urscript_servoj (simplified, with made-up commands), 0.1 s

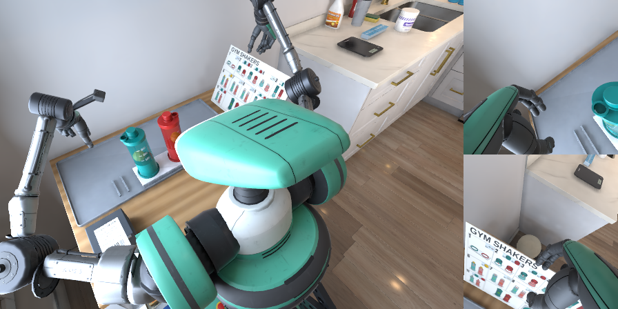R joints 113 45 -50 50 42 -116 80, 612 -482 324, 21 33 -92, 5 -94 -33, 46, tips 15 16 124, 23 77 125, 6 77 125, -10 40 66, -21 39 59. L joints 103 54 -59 100 70 -93 39, 582 241 270, 0 0 -100, -100 0 0, 44, tips 15 -17 124, 24 -77 125, 6 -76 125, -10 -40 66, -22 -39 60. Torso joints 168. Base. Camera -116 193 786, 53 -39 -75, -61 -79 -2
right: servoj([1.9757, 0.7803, -0.8739, 0.8748, 0.7365, -2.0166, 1.4007])
right: rq_move(134)
right: set_thumb([0.015, 0.016, 0.124])
right: set_index([0.023, 0.077, 0.125])
right: set_middle([0.006, 0.077, 0.125])
right: set_ring([-0.010, 0.040, 0.066])
right: set_little([-0.021, 0.039, 0.059])
left: servoj([1.8037, 0.9455, -1.0289, 1.7405, 1.2207, -1.6262, 0.6885])
left: rq_move(137)
left: set_thumb([0.015, -0.017, 0.124])
left: set_index([0.024, -0.077, 0.125])
left: set_middle([0.006, -0.076, 0.125])
left: set_ring([-0.010, -0.040, 0.066])
left: set_little([-0.022, -0.039, 0.060])
set_torso([0.168])
set_base([0.000, 0.000, 0.0000])

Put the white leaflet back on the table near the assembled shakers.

right: servoj([1.9864, 0.7976, -0.9029, 0.8416, 0.7457, -2.0065, 1.4567])
right: rq_move(133)
right: set_little([-0.021, 0.040, 0.059])
left: servoj([1.8059, 0.9451, -1.0281, 1.7401, 1.2212, -1.6280, 0.6882])
left: set_index([0.024, -0.076, 0.125])
left: set_middle([0.006, -0.077, 0.125])
left: set_little([-0.021, -0.039, 0.060])
